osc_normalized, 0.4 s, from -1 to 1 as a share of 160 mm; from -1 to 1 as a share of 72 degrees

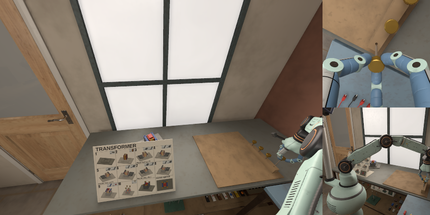R 339 -563 145, 0 1 -100, 0 -100 -1, 19, tips 0 -17 146, 15 8 146, -16 10 146. Base. Camera 57 198 734, 84 -11 -53, -13 -99 0

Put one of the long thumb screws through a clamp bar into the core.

[0.004, 0.009, 0.051, 0.000, 0.000, 0.003, 0.95, 0.000, 0.000, 0.000, 0.000, 0.000, 0.000, 0.000, 0.000, 0.000, 0.000, 0.000, 0.000]
